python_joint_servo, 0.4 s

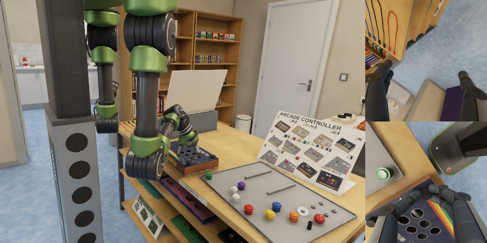R joints -43 -13 120 -37 -92 -114, 354 -55 874, -1 1 -100, -87 49 1, 13, tips 0 -16 144, 12 13 145, -12 14 145. L joints 69 -9 126 -30 -114 -46, 166 595 941, 16 53 -83, -85 -36 -39, 126, tips 0 75 145, 12 -74 147, -12 -74 147. Torso joints 665. Base. Camera -236 -837 1366, 55 78 -29, 82 -57 4
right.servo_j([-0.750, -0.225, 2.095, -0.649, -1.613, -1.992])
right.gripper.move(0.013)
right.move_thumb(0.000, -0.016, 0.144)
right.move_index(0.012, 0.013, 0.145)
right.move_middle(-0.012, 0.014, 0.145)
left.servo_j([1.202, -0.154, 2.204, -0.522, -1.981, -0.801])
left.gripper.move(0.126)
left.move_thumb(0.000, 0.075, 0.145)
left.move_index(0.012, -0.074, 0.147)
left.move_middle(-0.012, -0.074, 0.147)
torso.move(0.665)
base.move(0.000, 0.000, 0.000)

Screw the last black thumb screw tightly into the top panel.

right.servo_j([-0.766, -0.172, 2.048, -0.717, -1.791, -1.790])
right.gripper.move(0.017)
right.move_thumb(0.000, -0.019, 0.144)
right.move_index(0.012, 0.016, 0.145)
right.move_middle(-0.012, 0.017, 0.146)
